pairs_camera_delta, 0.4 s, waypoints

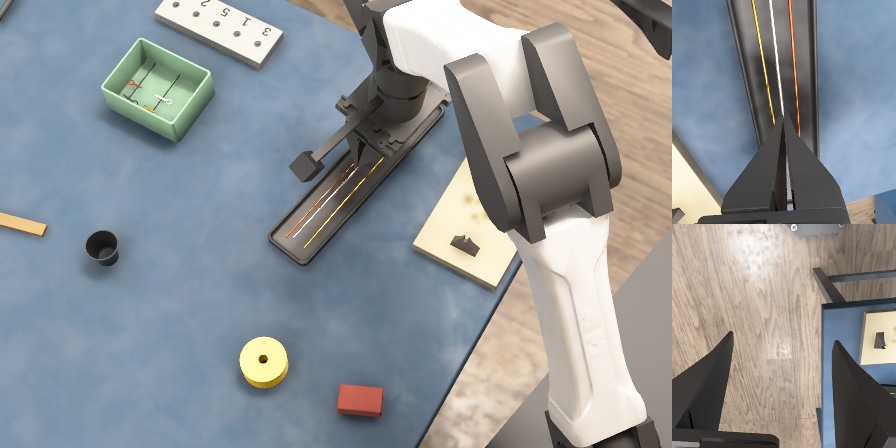R 346 -196 1099, 5 43 90, -66 69 -29, 75. L 27 -67 1214, -6 34 94, -76 -63 18, 1. Camera 1882, -4 -43 -90

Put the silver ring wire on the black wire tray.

R: position x=+0 y=+0 z=+0 | L: position x=+1 y=+7 z=+16 rotation rx=-0.2 ry=+0.0 rz=-0.2 grip=-1
